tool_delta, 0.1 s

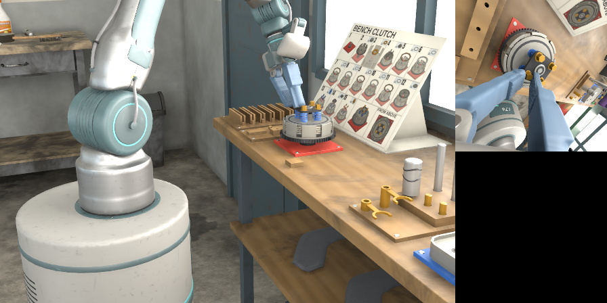R 162 333 1378, 24 90 -36, 50 -44 -75, 13. Base. Camera 437, -1 31 95, 100 3 0

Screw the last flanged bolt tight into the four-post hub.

R499499503501499500487 B500500500
